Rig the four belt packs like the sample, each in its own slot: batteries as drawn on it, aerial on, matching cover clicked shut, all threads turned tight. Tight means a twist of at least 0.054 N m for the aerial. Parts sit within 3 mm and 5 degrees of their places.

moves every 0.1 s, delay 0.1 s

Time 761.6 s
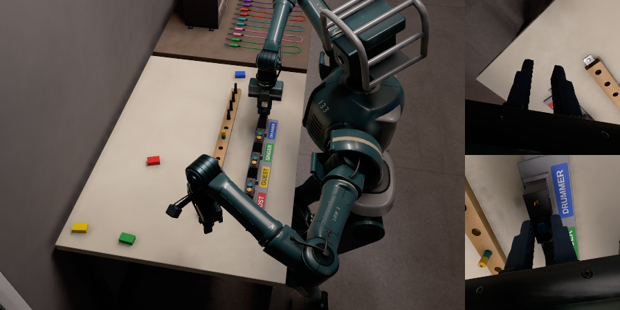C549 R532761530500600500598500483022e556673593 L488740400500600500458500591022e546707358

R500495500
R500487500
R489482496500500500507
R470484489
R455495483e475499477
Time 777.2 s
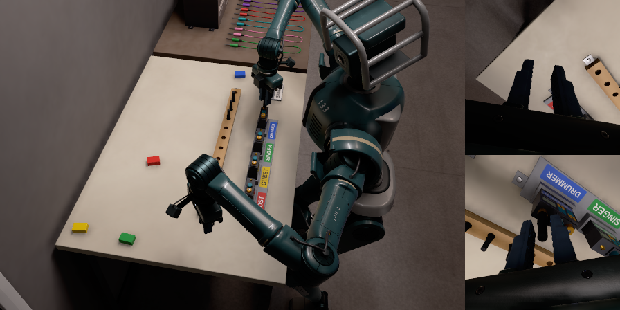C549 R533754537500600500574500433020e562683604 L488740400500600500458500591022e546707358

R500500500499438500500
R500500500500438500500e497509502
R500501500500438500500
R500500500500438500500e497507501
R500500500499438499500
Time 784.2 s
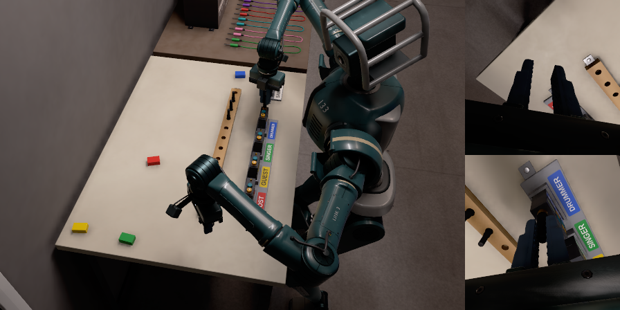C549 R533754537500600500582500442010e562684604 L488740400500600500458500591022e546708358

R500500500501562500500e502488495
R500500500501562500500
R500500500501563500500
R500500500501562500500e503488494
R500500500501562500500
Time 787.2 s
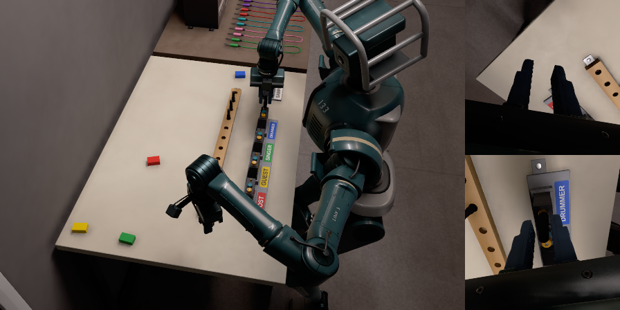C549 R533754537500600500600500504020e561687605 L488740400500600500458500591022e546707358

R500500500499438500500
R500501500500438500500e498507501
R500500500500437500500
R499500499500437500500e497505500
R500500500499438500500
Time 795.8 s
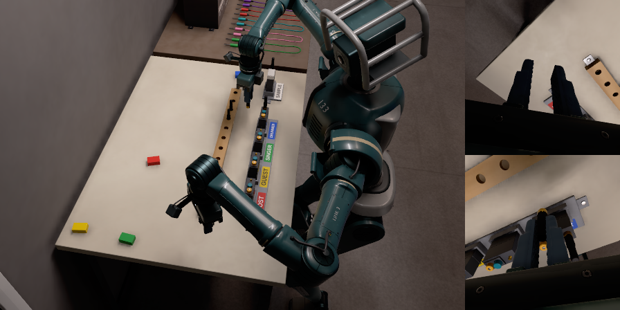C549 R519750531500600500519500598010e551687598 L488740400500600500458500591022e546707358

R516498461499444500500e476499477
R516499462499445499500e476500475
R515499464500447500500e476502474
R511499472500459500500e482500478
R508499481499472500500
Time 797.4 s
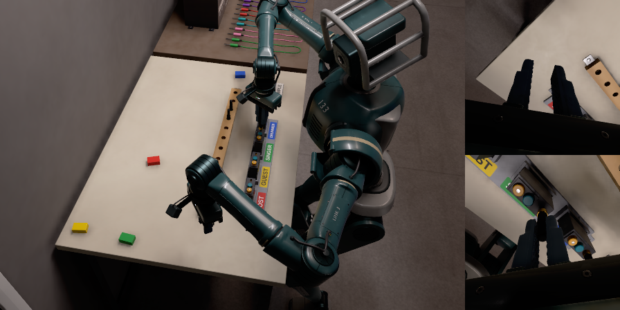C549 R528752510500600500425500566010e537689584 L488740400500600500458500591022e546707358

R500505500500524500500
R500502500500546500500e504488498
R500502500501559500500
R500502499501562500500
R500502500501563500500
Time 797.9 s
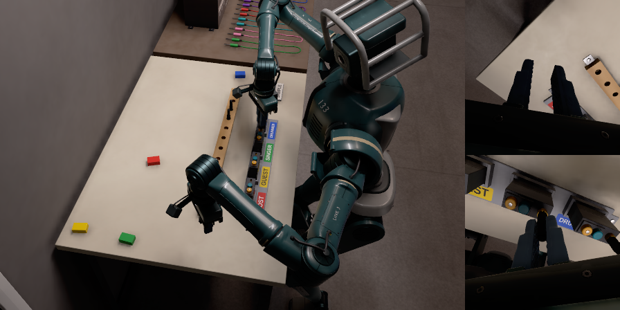C549 R528753509500600500480500598010e538684582 L488740400500600500458500591022e546707358

R500502500501563500500e505485495
R500502500501563500500
R500502500501562500500
R500502500501563500500e506483493
R499502500501563500500
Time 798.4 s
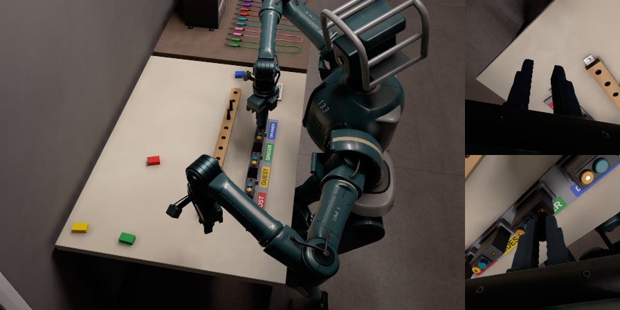C549 R528753509500600500578500562010e541677580 L488740400500600500458500591022e546708358

R499502500501563500500
R499502501501562500500e507481490
R500502501501563500500
R500502501501563500500
R500502501501563500500e510480485
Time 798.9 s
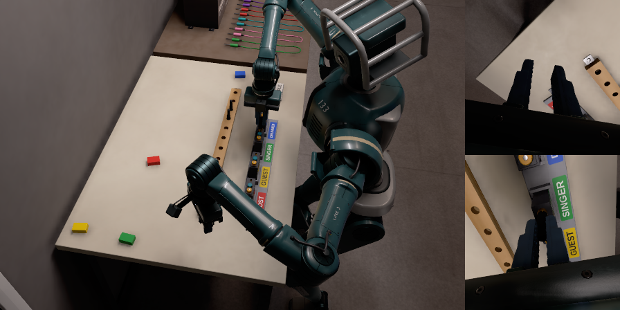C549 R528753509500600499590500457010e545667576 L488740400500600500458500591022e546707358

R500502501501563500500
R500502501501563500500
R500502501501563500500e512479480
R500502501501563500500
R500502501501563500500
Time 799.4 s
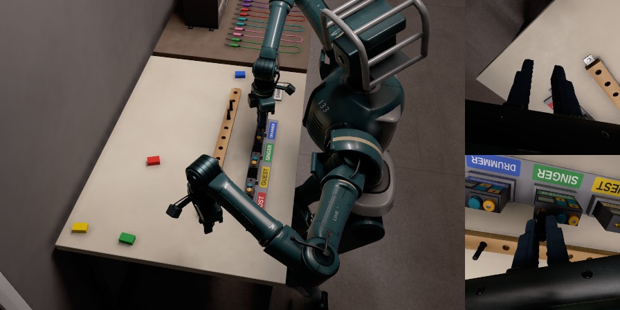C549 R528753509500600499502499400010e552657567 L488740400500600500458500591022e546707358

R500502501501563500500
R499502501501563500500e512486480
R500502501501562500500e506493488
R500502501501558500500
R500502501500538500500
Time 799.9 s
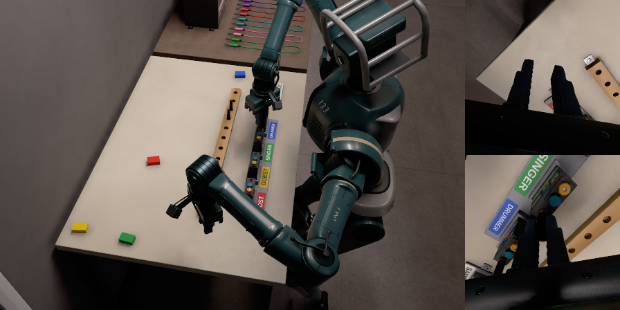C549 R528753509500600500412500453010e557650559 L488740400500600500458500591022e546707358

hold
hold
hold
R500500500
hold
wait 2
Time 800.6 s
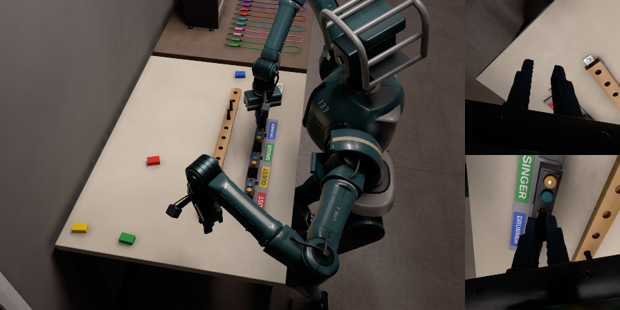C549 R528753509500600500404500474010e558649557 L488740400500600500458500591022e546707358

R500501500500476500510
R500502500500451500500
R500502500500439500500
R500500500500439500500
R500500500500439499500
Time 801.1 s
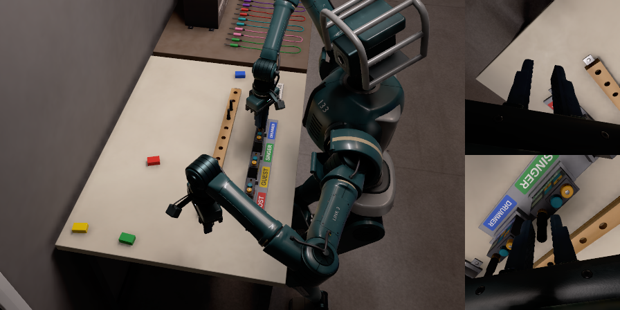C549 R528754509500600500449500414020e552656566 L488740400500600500458500591022e546707358

R500500500500438499500
R500500500499438500500e488520517
R500500500499438500500
R500500500499438500500
R500501500500438500500e490519511
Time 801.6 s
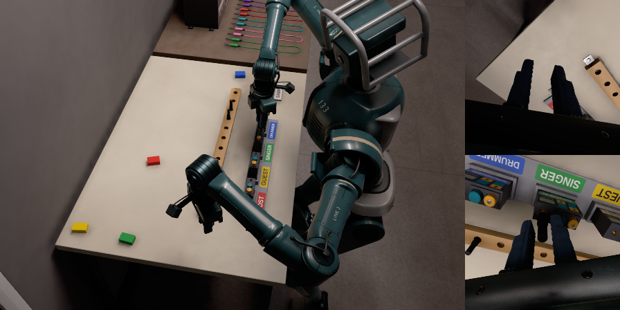C549 R528754509500600500544500410020e546665574 L488740400500600500458500591022e546707358

R500500500500438500500
R501500499500438499500e492517508
R500500500499438499500
R500501500499438500500e493517506
R500500500499438500500
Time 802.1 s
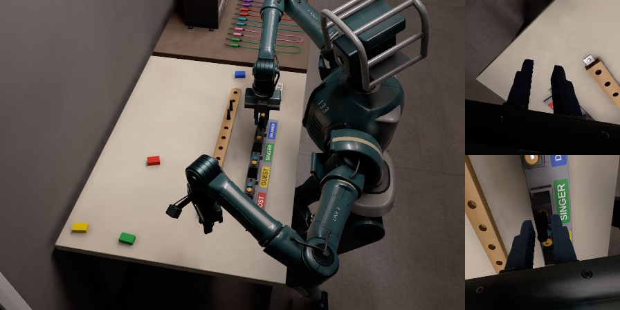C549 R528754509500600500600500500020e542675579 L488740400500600500458500591022e546708358

R500500500500438500500
R500500500500438500500e495514504
R500501500500438499500
R500500500500438499500e495513503
R500500500499438499500
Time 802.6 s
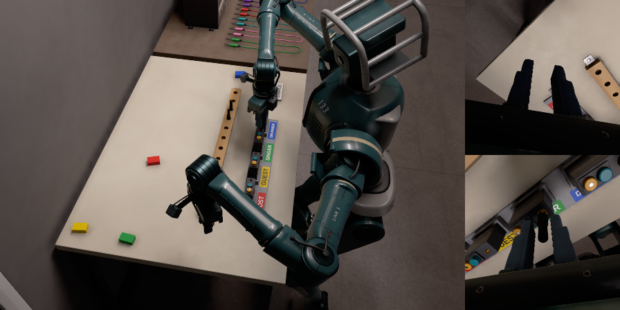C549 R528754509500600500545500589020e539683582 L488740400500600500458500591022e546708358

R500500500499438500500e496513503
R500500500499446500488
R500500500500487500500
R500501500501532500500e502491497
R500501500501557500500
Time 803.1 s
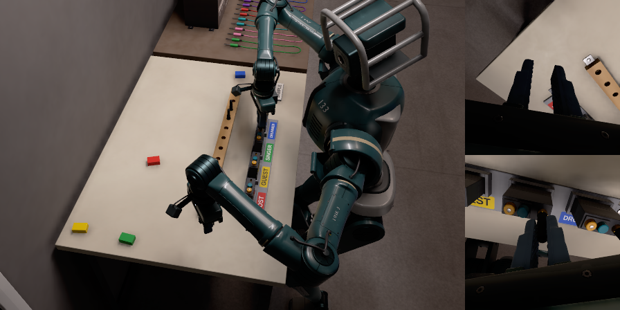C549 R528754510500600500491500600010e537687583 L488740400500600500458500591022e546707358

R500501500501562500500
R500501500501562500497e505485496
R500501500501562501500
R500501500501563501497
R500501500501562500497e505484494
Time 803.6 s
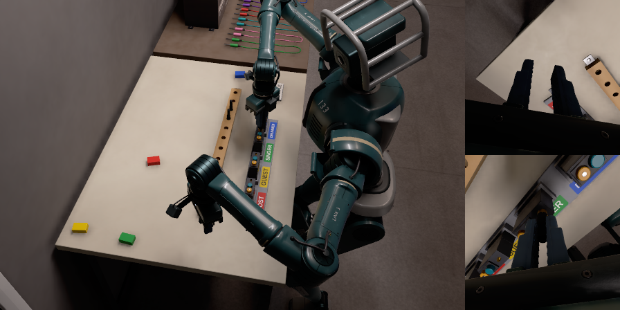C549 R528754509500600500585500552010e540680581 L488740400500600500458500591022e546708358

R500501500501562500497
R500501500501562500497
R500501500501562500500e507483492
R500501501501562500500
R500501501501562500500
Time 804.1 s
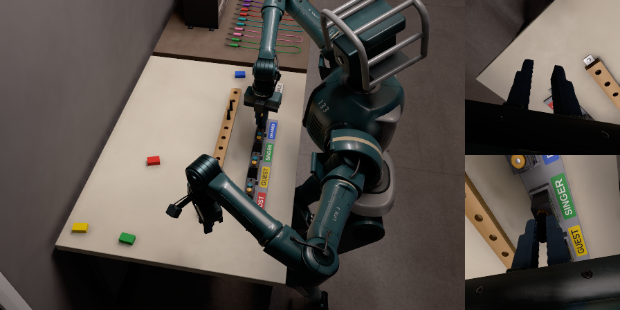C549 R528754509500600500585500448010e543671578 L488740400500600500458500591022e546708358

R500501501501562500500e509480488
R500501500501562500500
R500501500501562500500
R500501500501562500500
R500501500501562500500e513478481
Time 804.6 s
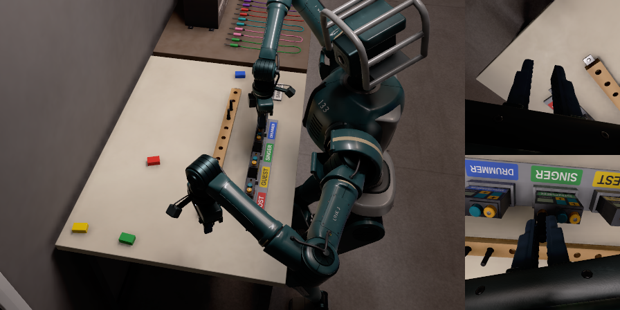C549 R528754509500600499502499400010e547663573 L488740400500600500458500591022e546707358

R500501500501562500500
R500500501501562500500
R499500501501562500500
R499500500501558500500
R500500500501537500500
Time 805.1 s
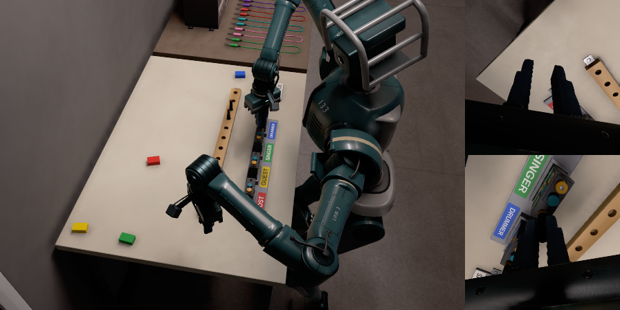C549 R528754509500600499408500462010e556651560 L488740400500600500458500591022e546707358

R500500500501515500500
hold
hold
R500500500500475500510
R500500500500450500500
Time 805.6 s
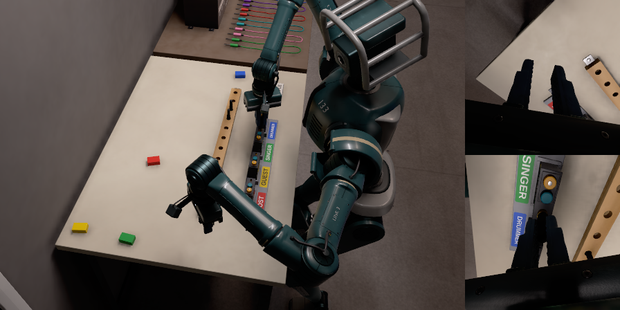C549 R528754509500600500407500463015e556651560 L488740400500600500458500591022e546707358

R500501500499439500500
R500501500499438500500
R500500500500438500500
R500500500500438500500e488519516
R500500500500438500500
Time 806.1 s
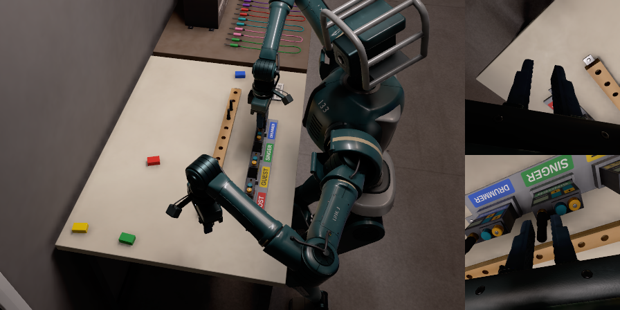C549 R528754510500600500480500402020e550660570 L488740400500600500458500591022e546707358

R500500500499438500500
R501500500499438499500e489520513
R501501500500438499500
R500500499500438500500
R500500499499438500500e492518508
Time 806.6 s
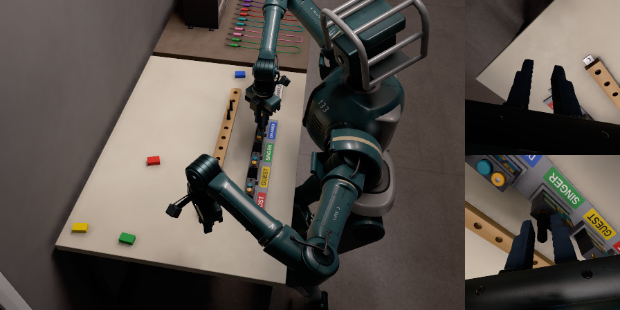C549 R528754509500600500585500447020e543672578 L488740400500600500458500591022e546707358

R500500500499438500500
R500500500500438500500
R500500500500438500500e494515505
R500500500499438499500
R500500500499438499500e496513505
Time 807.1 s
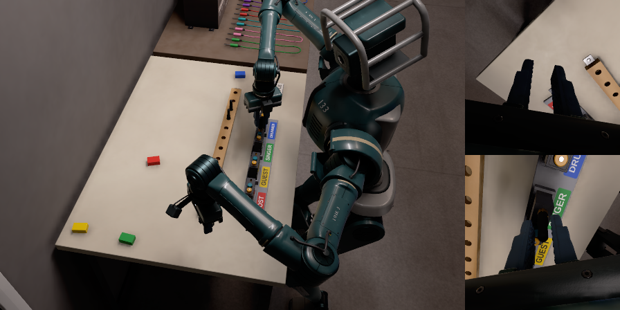C549 R528754509500600500585500552020e540680581 L488740400500600500458500591022e546707358

R500501500500438500500
R500500500500438500500
R500500500500438499500e495514503
R500500500499438500500
R500501500499446500487
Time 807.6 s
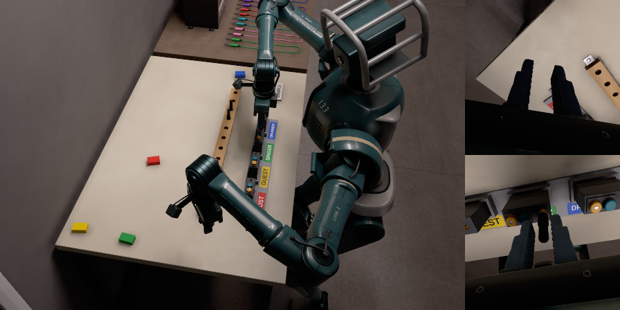C549 R528754510500600500502500600020e538686583 L488740400500600500458500591022e546707358

R500501500500487500500e499502499
R500500500501532500500
R500500500501557500500
R500500500501562500500e504486497
R500500500501563500497
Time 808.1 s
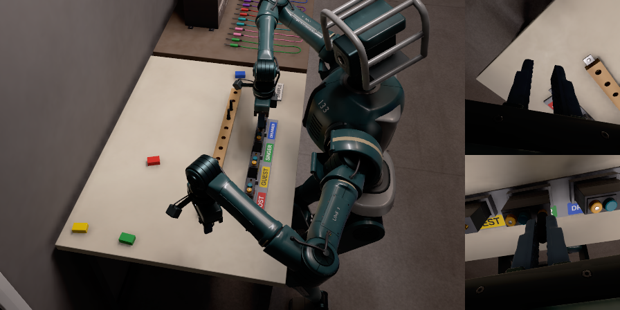C549 R528754509500600500534500594010e538685583 L488740400500600500458500591022e546707358

R500500500501562500500e506482495
R500500500500562500497
R500500500501562501497
R500500500501562500500
R500500500501562500500e507482494
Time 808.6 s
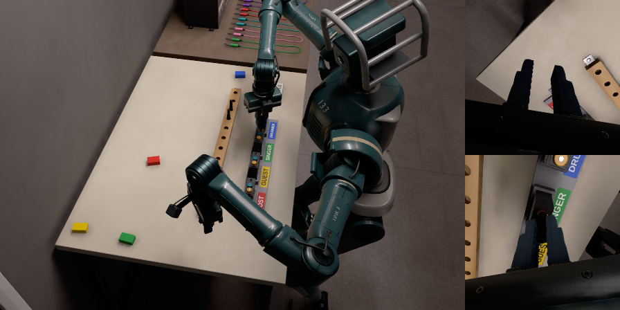C549 R528754509500600500599500511010e541678580 L488740400500600500458500591022e546707358

R500500501501562500500
R500500500501562501500
R500500500501562501500e508482490
R500500500501562500500
R500500500500563500500e510480488
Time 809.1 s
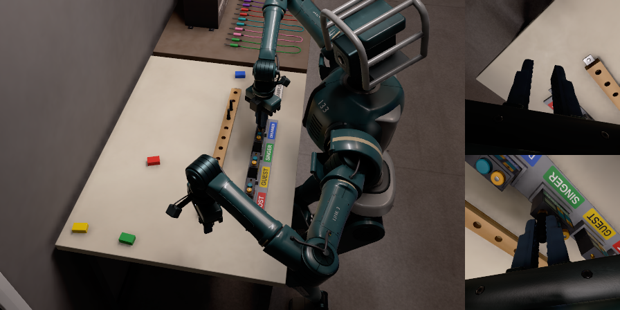C549 R528754509500600500555500416010e545668576 L488740400500600500458500591022e546708358

R500500500501563500500
R500500500501562500500
R500500500501562500500
R499500501501562501500e514478480
R500500501501562501500
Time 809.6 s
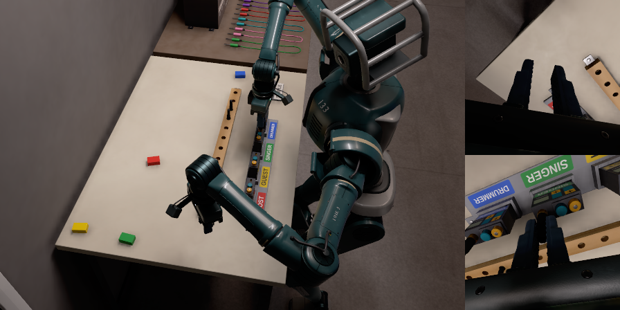C549 R528754509500600500449500414010e551658568 L488740400500600500458500591022e546707358

R500500500501562500500
R500500500500557500500
R499500500500537500500
hold
hold
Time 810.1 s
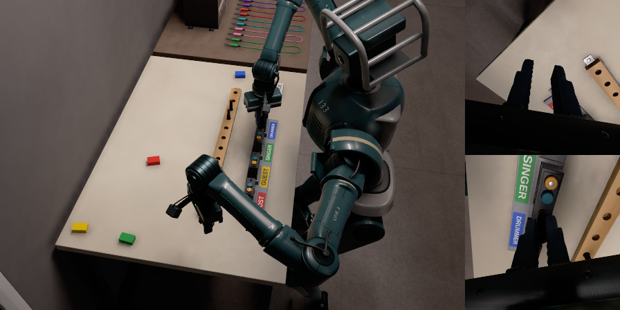C549 R528754509500600500403500474010e556651559 L488740400500600500458500591022e546707358

R500500500500500500500
hold
hold
R500500500500475500510
R500500500500451500500
R500500500499439500500
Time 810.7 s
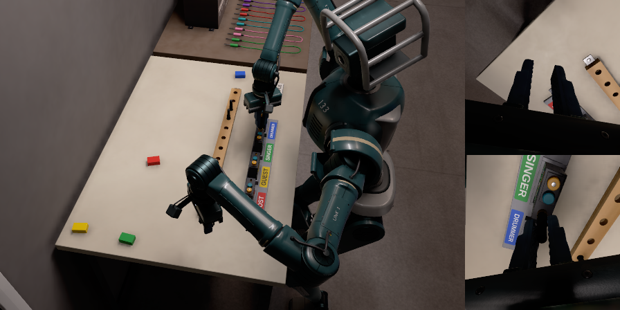C549 R528754509500600500417500444020e553654563 L488740400500600500458500591022e546707358

R500500500499439500500
R500500500500438500500e487519518
R500500500500438500500
R500500500500438500500
R500500500500438500500
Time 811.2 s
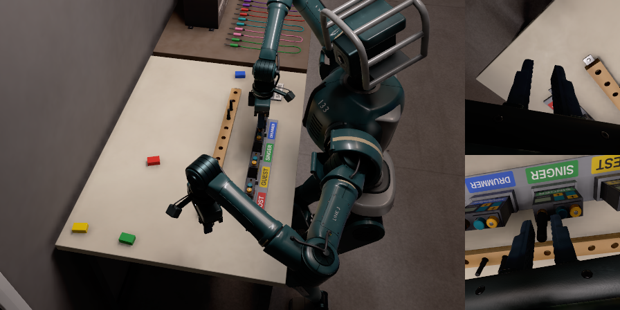C549 R528754509500600500502500400020e548662572 L488740400500600500458500591022e546707358

R500500500499438499500e491518511
R501501500499438499500
R500501500499438500500
R500500500500438500500
R500500500500438500500e493516506
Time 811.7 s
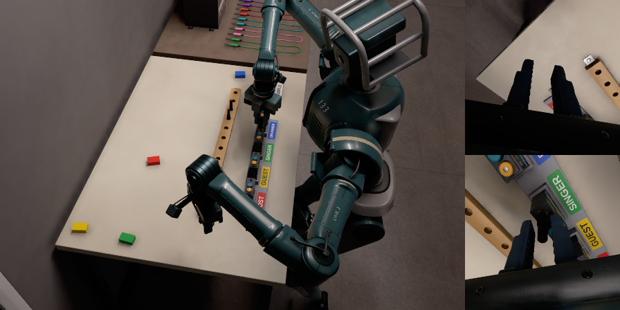C549 R528754510500600500594500467020e542675579 L488740400500600500458500591022e546707358

R500500499500438500500
R501500500499438499500
R500500500499438499500e495515505
R500500500499439500500
R500500499500438500500
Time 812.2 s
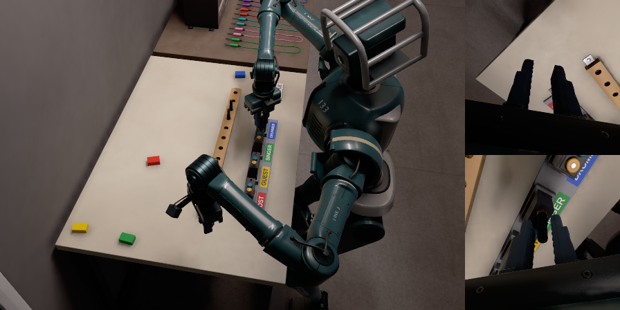C549 R528754509500600500572500570020e539682582 L488740400500600500458500591022e546707358

R500500500500438500500e495513503
R500500500500438500500
R500500500499438500500
R500501500500438499500e496512501
R500500500500438499500
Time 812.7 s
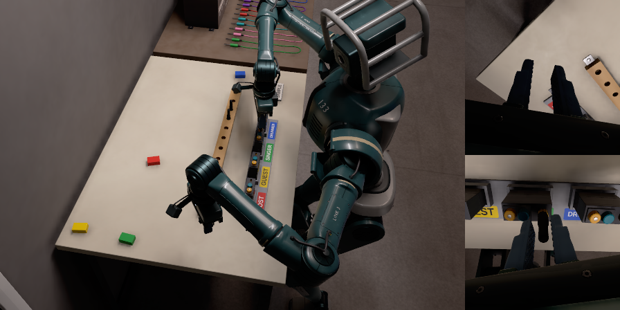C549 R528754510500600500470500595020e536690583 L488740400500600500458500591022e546707358

R500500500500447500487
R500500500500487500500e500501502
R500500500500532500500
R500500499500556500500
R500500500501562500500e504487498
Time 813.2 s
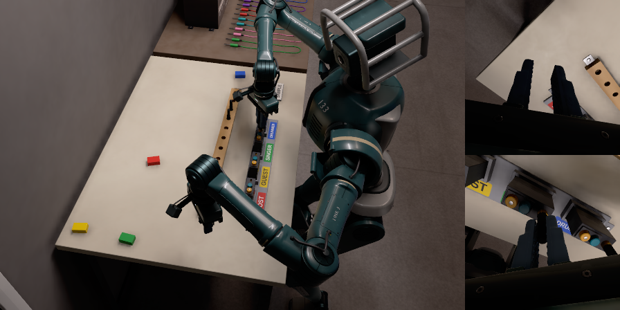C549 R528754509500600500469500595010e536690583 L488740400500600500458500591022e546707358

R500500500501562500497
R500500501501562501497
R500500500501562501497e504485496
R500500500501563500497
R500500500500563500500e505485494
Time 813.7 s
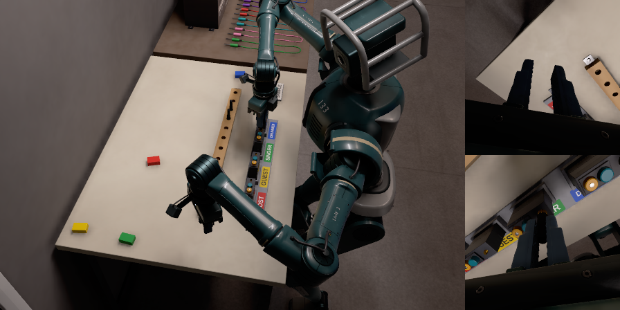C549 R528754509500600500572500570010e539683582 L488740400500600500458500591022e546707358

R500500500500562501497
R500500500501562501497e506483494
R500500500501562500497
R500500501501562500497e507483493
R500501501501562500500
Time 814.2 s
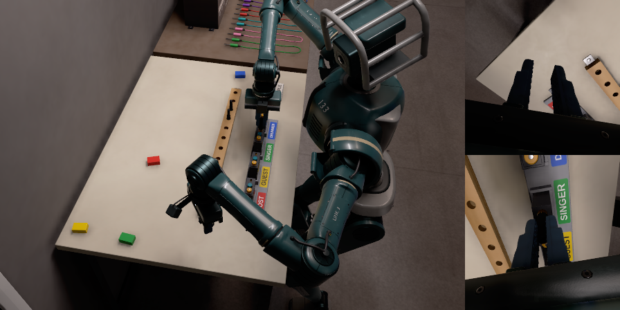C549 R528754509500600500597500478010e541676580 L488740400500600500458500591022e546707358

R500501500501562500500e508481490
R500500500501562500500
R499500500501562500500
R499500500501562500500e510480487
R500500500501562501497
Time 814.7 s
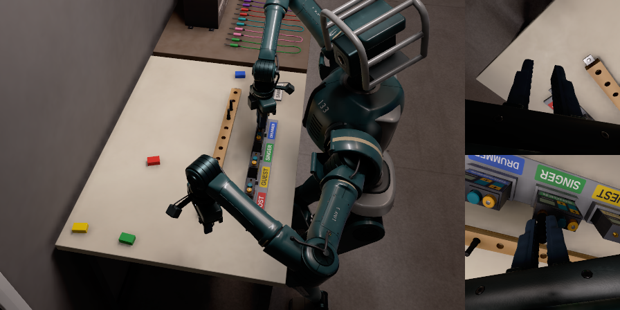C549 R528754509501600500513500401010e546665574 L488740400500600500458500591022e546708358

R500500500501562501497
R500500500501562500500
R499500500500563500500
R499500500501562500500e515478476
R500500500501558500500
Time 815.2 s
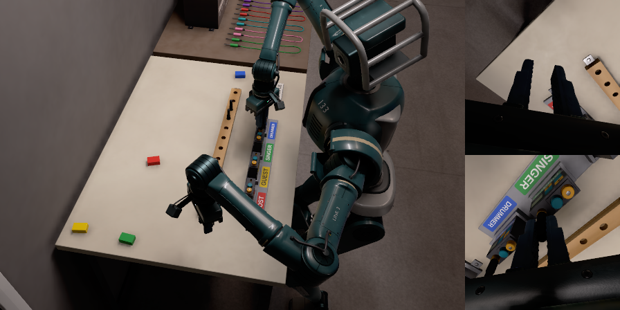C549 R528755509500600500417500444011e553655564 L488740400500600500458500591022e546707358

R500500500501537500500
R500500500500515500500
hold
hold
R499500500500500500510
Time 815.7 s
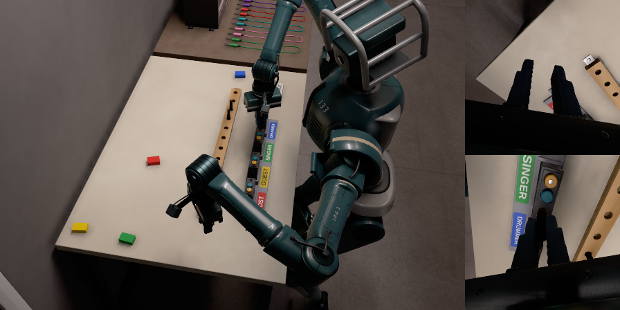C549 R528754509500600500403500474010e556651560 L488740400500600500458500591022e546708358

hold
hold
hold
R501499500
R501490500
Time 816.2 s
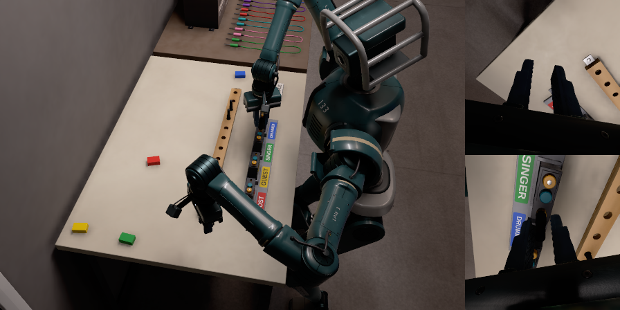C549 R528754509500600500403500474020e555651560 L488740400500600500458500591022e546708358

R500479501500499500500
R497467505500491500500
R493462511500480500506e507510537
R488475520500465500500e497522545
R484495528500452500500e490529543
